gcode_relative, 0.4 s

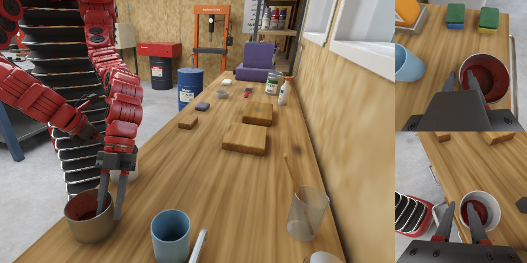R 591 113 83, -16 62 -77, 97 25 0, 28. L 828 58 54, 51 -33 -80, -50 -87 5, 27. Camera 1225 73 442, -79 41 -45, 45 89 2

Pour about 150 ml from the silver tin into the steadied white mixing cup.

T1 G91 G1 X1.7 Y-4.6 Z8.7
T2 G91 G1 X-3.9 Y3.3 Z9.9 A0.0 B0.0 C0.0 S31.6
